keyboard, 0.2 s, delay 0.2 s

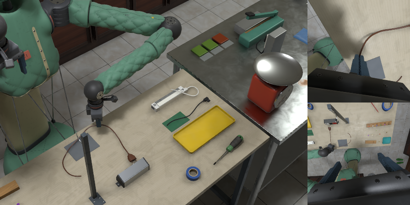R -440 955 943, 0 100 0, -65 0 -76, 110. L -220 1516 1220, 2 100 -7, 10 -7 -99, 3. Camera 1569, 2 74 67, 100 -2 0

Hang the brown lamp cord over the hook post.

L> d4 r41 s16 k4 q3 l1 x3
